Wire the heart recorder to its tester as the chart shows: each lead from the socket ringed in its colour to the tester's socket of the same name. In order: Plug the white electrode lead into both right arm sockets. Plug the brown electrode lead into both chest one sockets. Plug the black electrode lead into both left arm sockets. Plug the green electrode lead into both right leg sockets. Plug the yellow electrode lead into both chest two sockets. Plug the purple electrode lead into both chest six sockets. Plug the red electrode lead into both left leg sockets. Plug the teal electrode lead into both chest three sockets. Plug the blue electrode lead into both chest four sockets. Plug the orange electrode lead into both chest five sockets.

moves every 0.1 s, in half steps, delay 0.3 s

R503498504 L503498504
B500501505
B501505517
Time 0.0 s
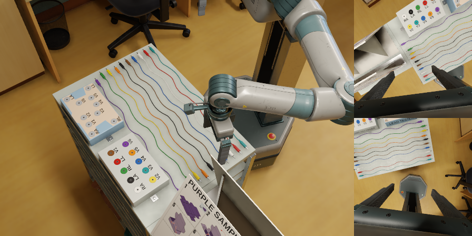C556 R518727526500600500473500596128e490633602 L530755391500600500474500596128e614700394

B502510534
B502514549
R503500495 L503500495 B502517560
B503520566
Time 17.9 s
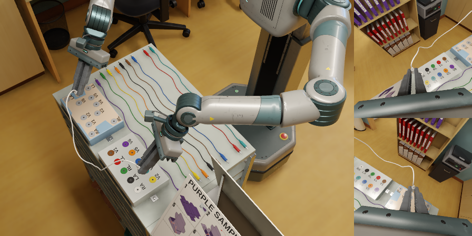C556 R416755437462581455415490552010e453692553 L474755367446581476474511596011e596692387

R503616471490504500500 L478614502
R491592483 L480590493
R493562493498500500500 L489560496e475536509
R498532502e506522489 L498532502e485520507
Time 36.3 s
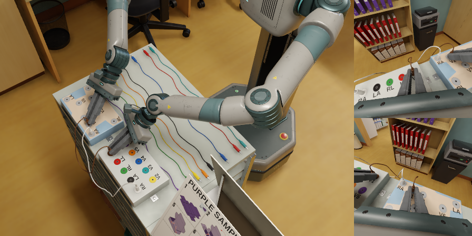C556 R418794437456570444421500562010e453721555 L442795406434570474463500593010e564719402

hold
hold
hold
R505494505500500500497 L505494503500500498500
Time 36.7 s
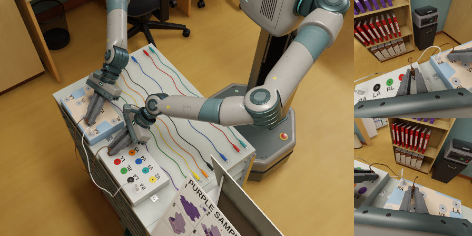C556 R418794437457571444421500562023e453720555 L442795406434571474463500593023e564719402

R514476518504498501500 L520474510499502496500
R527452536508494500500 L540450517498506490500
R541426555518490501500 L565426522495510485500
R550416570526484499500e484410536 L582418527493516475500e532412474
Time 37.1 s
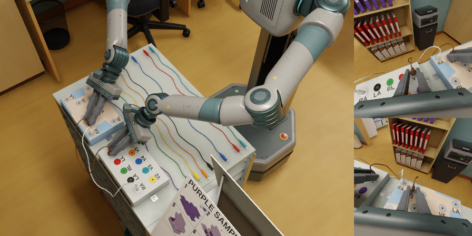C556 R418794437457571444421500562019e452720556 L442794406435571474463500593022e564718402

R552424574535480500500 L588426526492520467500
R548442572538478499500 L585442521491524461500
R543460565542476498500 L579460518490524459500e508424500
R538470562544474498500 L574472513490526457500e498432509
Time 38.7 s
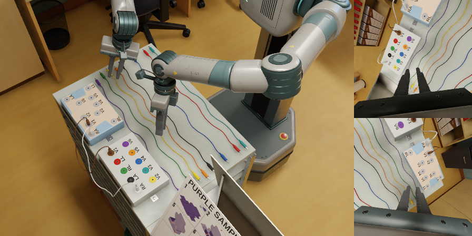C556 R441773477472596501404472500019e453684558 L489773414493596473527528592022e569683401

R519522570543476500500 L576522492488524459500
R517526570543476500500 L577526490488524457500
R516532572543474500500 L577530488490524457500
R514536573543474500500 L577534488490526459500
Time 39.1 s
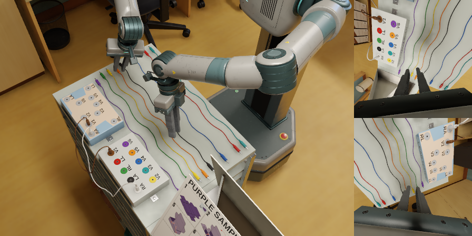C556 R445776488471593521406475478019e454683554 L501776413512593466547525584022e566681403

R510540573543474500500 L577540486488526459500
R506546574541476500500 L576548480488526459500
R496560574541476500500 L572562470489524461500
R483574572538478499500e503556471 L568572461489522463500e477556508
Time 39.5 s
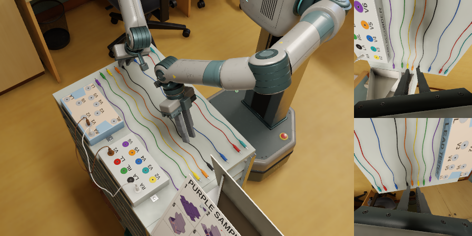C556 R447782500466586539411484459019e456685549 L514782410528586457565516575022e563683405

R475574562531482500500e502556477 L555574457491518471500e484562503
R474564548522488500500e503550483 L540564462494514479500e495574493
R485540527512492500500 L522540476496508489500e502560491
R492518514 L512520490
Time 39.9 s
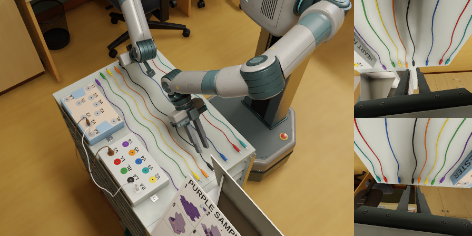C556 R445793512460575553417496444019e456692545 L526793405539575447577505564022e559691406

hold
L502500502500500500500
hold
hold
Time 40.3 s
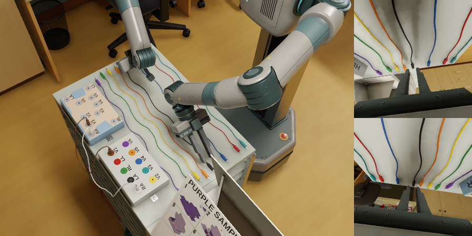C556 R442800517458571556420500440019e456698543 L529800400542571443580500560022e559700405

R496510509 L509508492
R491522516500500502500e492534514 L515518483500502500500
R487532519e488548525 L517528481
R489532516e490550520 L514530485
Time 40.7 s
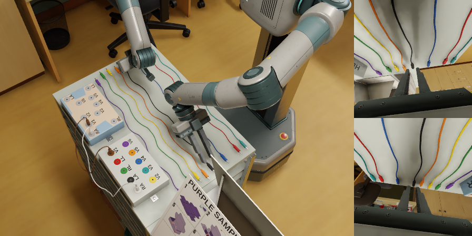C556 R442800517458571556420500440019e456698543 L529800401542571443580500560022e559700405

R494528509e498536509 L509526492500502500500
R497522507e500524500 L506520497
Re503512493
L502506500
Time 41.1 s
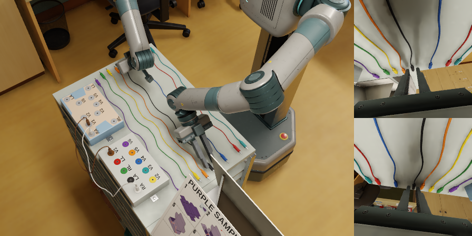C556 R440805520457571556420500440019e455704547 L532805397542571443581500559022e561703404

hold
R502504502500498500481 L500500500500500500478
hold
hold
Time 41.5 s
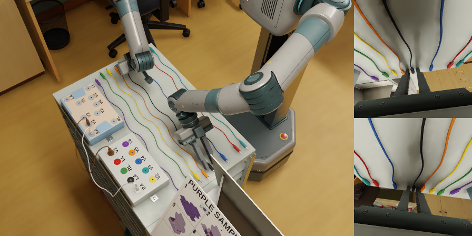C556 R440807520457570557420500440019e454706547 L532807397542571443581500559022e561704404

R500504500498500498500
hold
hold
R500476500494502501500 L500472500501498504500
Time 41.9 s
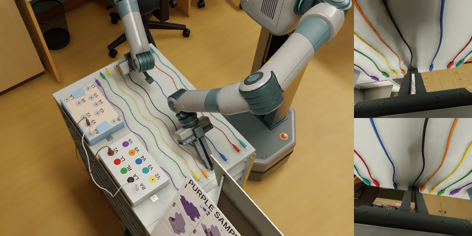C556 R440807520457570557421500439011e455706546 L532807397542571443581500559010e560704404

R498444498490506500500 L498440500502494510500
R496406491482512499500 L490404502505488517500
R499384482473518499500 L483386505507484525500
R499382472465522500500 L472382505510478533500e554420476
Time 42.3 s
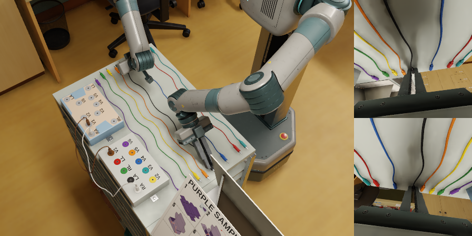C556 R440806520457571556420499440011e454705547 L532805397541571443581500559010e561704404

R495390464462524501500e494428556 L464390505511476537500e553426480
R495400460462524501500 L458398506511474539500
R492404457461524499500 L456404504511474539500
R494408456459524500500 L458408504511474539500
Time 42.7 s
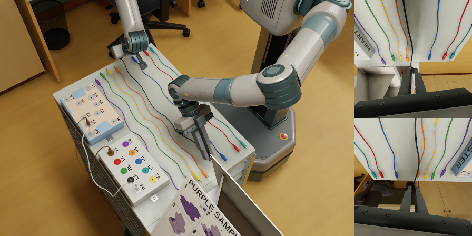C556 R439787516463580547414490449011e452693556 L528787397535580450574510567010e569691399

R492412457459526500500 L456412504511476539500
R488416457459526500500 L454418503511476539500
R479422455459524500500e501474540 L449422497509476539500
R471428453460524501500e503478536 L444430492511474539500e531480492
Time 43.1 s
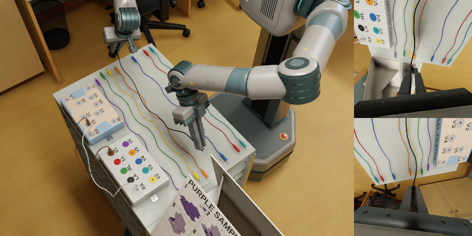C556 R438771509468589532408480466011e451683566 L520771398522589461559520578010e579681396

R462436448460524501500e502484530 L439434487509474539500e526482495
R453442446460526501500 L432442482512476541500e521492494
R445448445459526500500 L427448477510476541500e513498495
R436456443457524500500 L419454470512476541500
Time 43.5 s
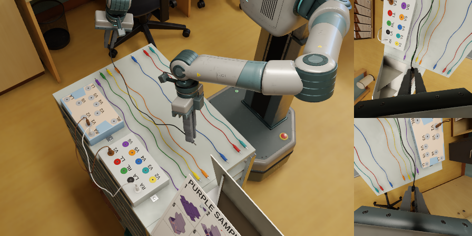C556 R434758501472595514405474486011e452678574 L511758398506595469541526587010e586676394

R425462439458524502500 L412462466510474541500
R415472437458524502500 L405470459510474541500
R406478432458524502500e494526489 L400478454510476541500
R402488433458524502500 L399488452510476541500
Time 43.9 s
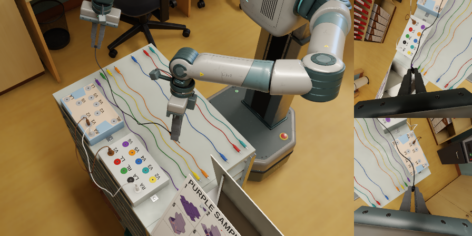C556 R424750491473596495404473507011e452677578 L498749393488596475521527594010e589674393

R402496433458524502500 L399496452510476541500e472536501
R409504438458526502500 L407506459510476541500e474538501
R420514444458526502500 L416514463510476541500e479544498
R437530455458526504500 L432532474510476541500e490554492
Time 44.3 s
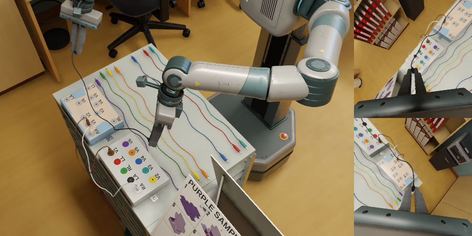C556 R408746479471593477406477527011e451681578 L481746385470593478500523597010e587679393

R455548464458524504500 L448548481510474541500e500560488
R482574479460524503500 L473574499510476541500e519570480
R507596493462522501500 L494598513509476539500e532576478
R520616500465520500500 L506616521509480535500
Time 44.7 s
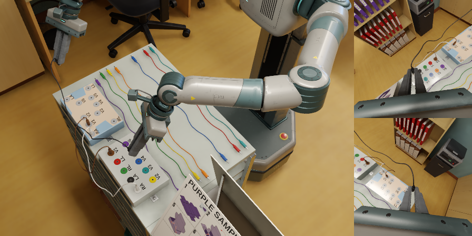C556 R394750470465585460412486546011e449688576 L466749379452585478481515597010e584685392

R520624500469516500500 L508624519508484529500
R506624491480510500500 L495624507
R491616485e503576475 L485616495504496509500
R487588486 L484590491
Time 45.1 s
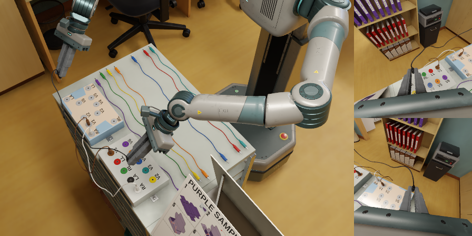C556 R393766468458574448420496559011e448700583 L464766380438574474466504594010e589697388

R493560495 L493560493
R500532500 L502532500
R505516503 L505516503
R505508503 L503508504
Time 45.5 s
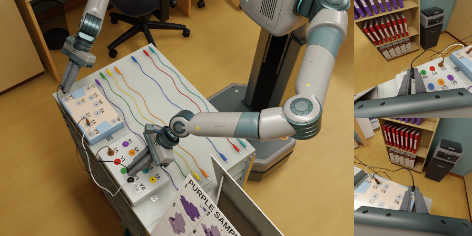C556 R392785466457571444421501562011e448713582 L462785379435571474463500593010e588711389

R502504502
hold
L502500500
R502498502
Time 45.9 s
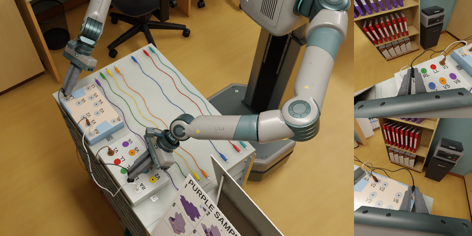C556 R392789466456571444421500562011e448716581 L462788380434571474463500593010e588715389

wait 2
R500502502 L502504502
R500508502 L503508504
R500512502 L503512504
R502512502 L502514502e487506505
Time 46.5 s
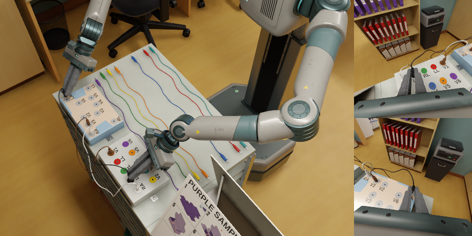C556 R392789466456571444421500562011e448716581 L462789379434571474463500593010e588715389

R502512502 L502514502
R504512501 L502512502
R502510502 L504508501
hold
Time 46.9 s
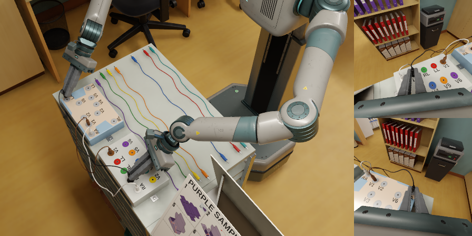C556 R392791466456571444422500562011e448718581 L462791380434571474463500593010e587716389

L502506502
hold
hold
R502516502 L502516502
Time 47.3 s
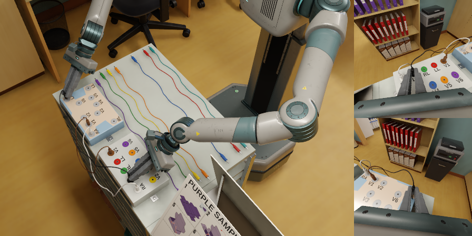C556 R392792466456570444421500562011e448719581 L462792380434570474463500593010e587717389

R502526502 L502528502
R502536502e503514483 L502536502
R502536502 L504538501
R502538502 L504538501
hold
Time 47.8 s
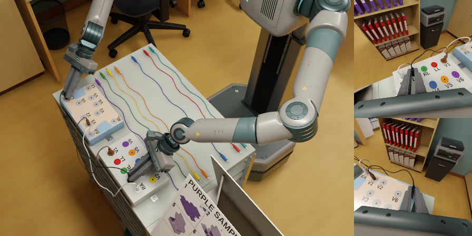C556 R392794466456570444421500562011e448720581 L462793380434570474463500593010e587718390

R502528502
R502526502 L502524502
R502516502 L502516502
R502506502 L502506502
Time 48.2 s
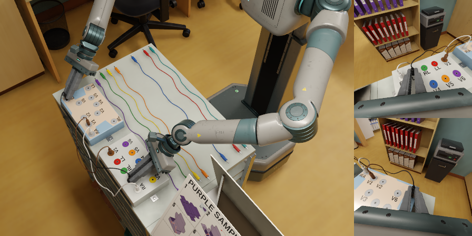C556 R392795466455569443421500562011e449721580 L462795380432569473463500593010e587720390

R502500502 L502500502
R502496502 L502496502
L502494502
hold
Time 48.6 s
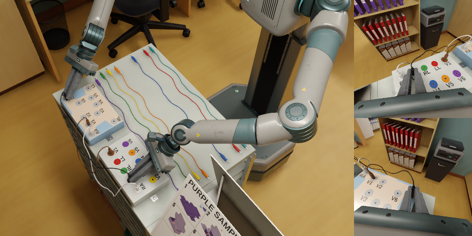C556 R392795466456570443421500562011e449721580 L462795380433570474463500593010e587720390

hold
R502496502500500500511 L502494502500500500512
hold
hold
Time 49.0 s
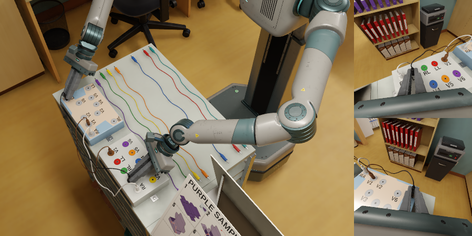C556 R392795466457571444421500562011e448720580 L462795380435571474463500593010e587718390

hold
R505494503 L506496501
R515476517504498501500 L522476508497502496500
R527450534510494500500 L539452515497506493500
R544426549518490501500 L560426525495510483500e528428485
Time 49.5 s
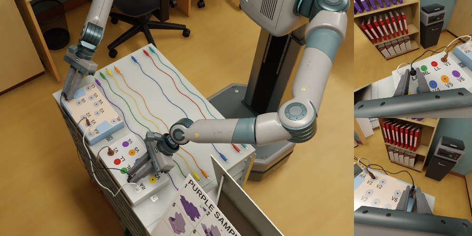C556 R392795466457571444421501562022e448719580 L462794380435571474463500593022e587718390

R553416557526484499500 L571416531493516475500
R559426552535480500500 L567424534492520467500
R554442541538476499500e500422492 L558442530491524461500e500442500
R550460527542474498500 L544460526490526459500e474428513
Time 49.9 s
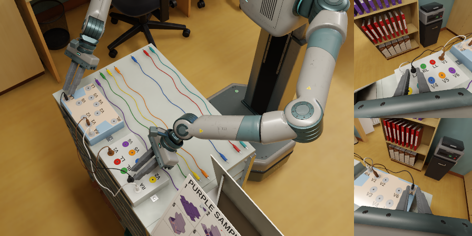C556 R395788470458573447420497560022e448714585 L467788381437573475466503594022e591712388

R544470520542474498500 L535472526490526457500
R542476517544474498500 L529476523488526457500
R541480515544474498500 L529480523488524457500
R539484513544474498500 L528484521490524459500
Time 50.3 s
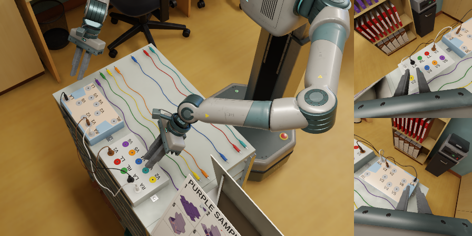C556 R404777478463583458413486547022e448701587 L478777386449583477480514597022e593699387

R541486511542474498500 L526488521490526459500
R537490513543474500500 L528492517490526459500
R535494514543474500500 L528494517488526459500
R534500516543476500500 L530498517488524459500
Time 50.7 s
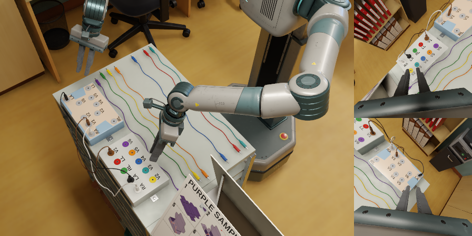C556 R411774480470592475407477528022e448693579 L482774390467592478499523597022e586690391

R532502516543476500500 L531502514488524459500
R532506518543476500500e517488430 L530506511488524459500
R530510521543474500500e519490427 L532510508488526459500
R528514521543474500500e519498429 L532516508488526459500
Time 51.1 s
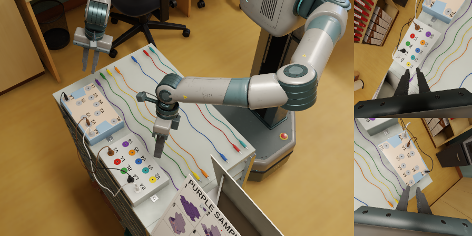C556 R417773482472596494404473507022e450689568 L487773393486596475520527594022e577686395

R527518523543476500500 L534520508488526459500
R527522525543476500500 L536522506488524459500
R526526528541476500500 L537526503488524459500
R524530528541474500500 L537530501488524459500
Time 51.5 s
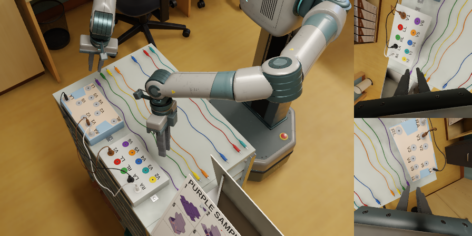C556 R421775485472595514405474486022e453687557 L492775394505595469541526588022e569685401

R522534528541474500500 L538534499488526459500e448526536
R516540532543474500500 L540538497486526460500
R511546535543476500500 L541546490486526460500
R498560543541476500500 L543562480489524461500
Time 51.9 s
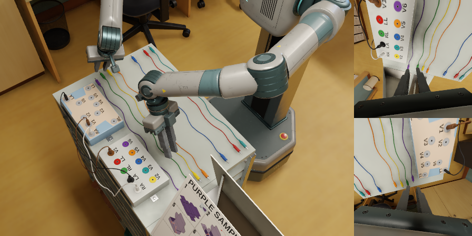C556 R426779490468589532408480466022e455689548 L498780395522589461558520579022e561687406

R488574547538478499500e516562456 L545574467489522463500e478586512
R479574549531482500500 L542574462492518471500
R477564539522486500500 L534564465494514479500
R482540526e499546496 L522540476496508489500
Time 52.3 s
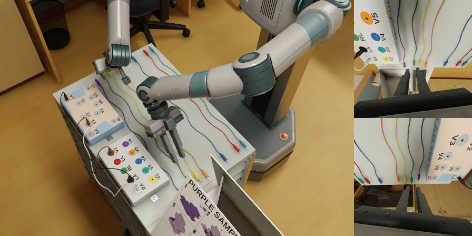C556 R427788495463579548415491449022e458695539 L504788393536579450573509567022e554693411

Re500530498 L512518490
hold
hold
R502498502
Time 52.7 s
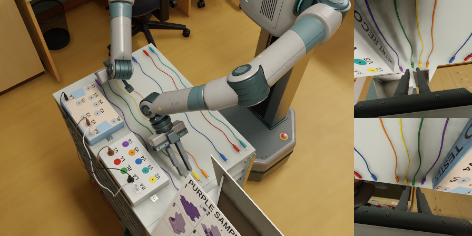C556 R423799502458571556420500440022e460704535 L510799387542571444580500560022e552705411

R502498502
R499504506 L506504497
R492514514500498500500 L510514488
R489526518 L515524483500502500500
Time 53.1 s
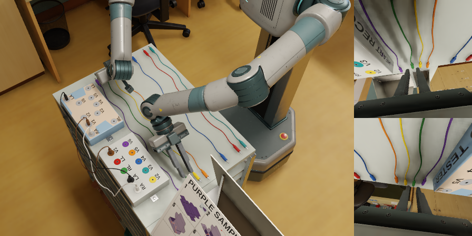C556 R423800503458571556420500440022e459705536 L510800386542571443580500560022e552705411

R489532516 L515530481e514540489
R492530512e499542506 L512530488e514544489
R497526507e499544506 L509526492e506538497
R501518504e499538506 L504518499
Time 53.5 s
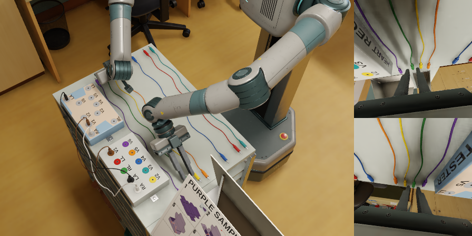C556 R422803504458571556420500439022e459706537 L512803384542571443580500559022e553707410

R501508504500498502500
hold
hold
R501504504500500500478 L502502502500500500478
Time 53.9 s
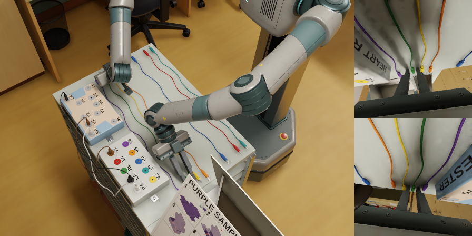C556 R421807505457571556420500440022e458712539 L513807382542571443581500559022e555712409

hold
hold
hold
hold
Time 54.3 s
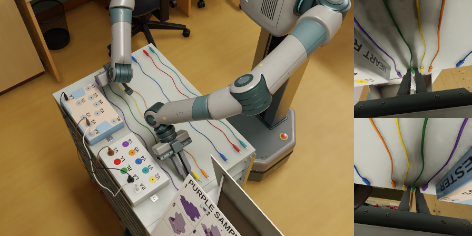C556 R421807505457570556421500439011e458713539 L513807383542570443581500559011e555712409

hold
R498474502496502499500 L500472500501498504500
R500442500490506500500 L498440500502494510500
R501404494480512500500 L493402505506488519500
R506386489469518500500 L490386510509482529500
R509386482464524501500e481424552 L486388513511478535500e547424469
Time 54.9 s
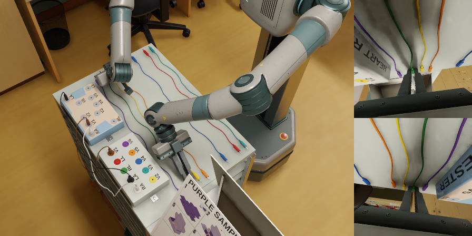C556 R421806505457571556420500439011e458712539 L513806382541571443580501559011e555712409

R510396478461526499500 L482398514511474539500
R509408474459526500500 L478408514511474539500
R507416474459526500500 L478414514512474541500
R508420476459526500500 L479418516512474541500
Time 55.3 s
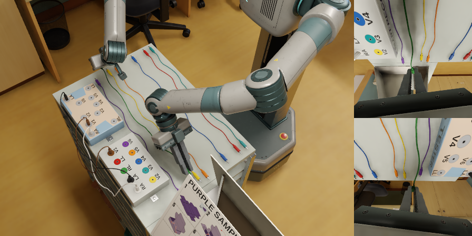C556 R421788503462580546415489449011e454700548 L510787384534580451573511568011e563699402

R510420478459526500500 L481420516512474541500
R510422476457526500500e494464554 L478424514512474541500e549468479
R509426472457526500500 L476426511512474541500e544468484
R506430468457526500500 L473430507512474541500
